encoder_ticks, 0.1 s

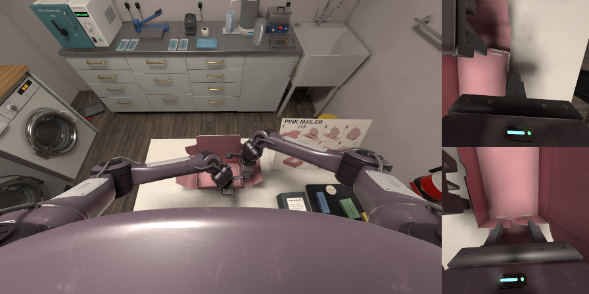R joints 46 30 -81 78 -60 -28 34, 425 -105 77, 0 11 -99, 100 3 1, 54. L joints 39 17 -87 84 -53 -37 48, 325 -52 74, 1 -24 -97, -100 -3 0, 0. Torso joints 945. Base. Head 0 60. Camera 121 -1 839, 50 0 -87, 0 -100 0
2570,2392,1123,2940,1360,1729,2431,54,2497,2246,1060,3003,1449,1626,2589,0,945,0,0,2048,2049,2730

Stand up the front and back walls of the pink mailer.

2561,2387,1115,2928,1375,1730,2422,56,2497,2287,1096,3080,1390,1606,2663,15,944,0,0,2048,2049,2730
